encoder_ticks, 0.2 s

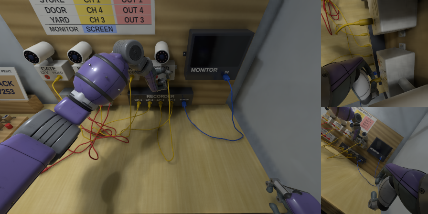R joints -41 21 28 142 68 -8 -35, 283 -299 82, 57 5 -82, 82 7 57, 12, tips 17 28 107, 17 67 108, 6 43 74, -10 40 66. L joints 90 13 -43 72 61 -78 154, 671 -40 218, 44 -86 -25, 4 -26 96, 0, tips 16 -36 106, 18 -56 108, 6 -45 62, -10 -43 56. Torso joints 409. Base. Head 0 43. Camera 176 0 516, 74 0 -68, 0 -100 0
1584,2284,2369,3662,2824,1960,1651,12,17,28,107,17,67,108,6,43,74,-10,40,66,3074,2199,1554,2872,2747,1164,3802,0,16,-36,106,18,-56,108,6,-45,62,-10,-43,56,409,0,0,2048,2047,2532

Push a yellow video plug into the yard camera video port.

1590,2280,2370,3661,2821,1952,1652,12,17,27,107,17,67,108,6,43,74,-10,40,66,3086,2191,1556,2841,2749,1170,3785,0,21,-53,96,23,-40,97,6,-45,63,-10,-44,56,410,0,0,2048,2047,2532
